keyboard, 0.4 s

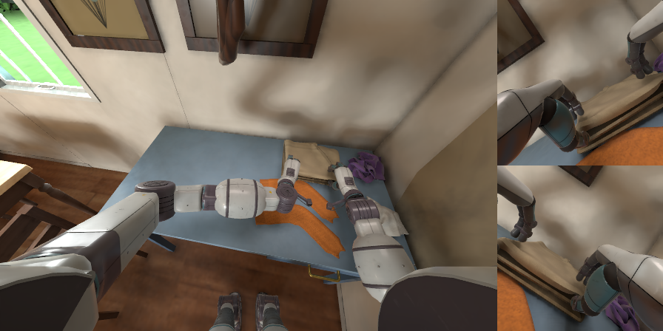R 409 678 462, 7 80 60, 9 -61 79, 36, tips 21 29 153, 30 86 155, 6 86 155. L 212 675 500, 15 79 59, -19 61 -77, 39, tips 21 -27 153, 30 -86 154, 6 -86 155. Base. Head 0 52. Camera 1541, 0 79 61, 100 0 0

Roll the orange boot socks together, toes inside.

R> r2 s1 x1 L> r3 s2 x4 thumb 0 -2 0 index 0 1 0
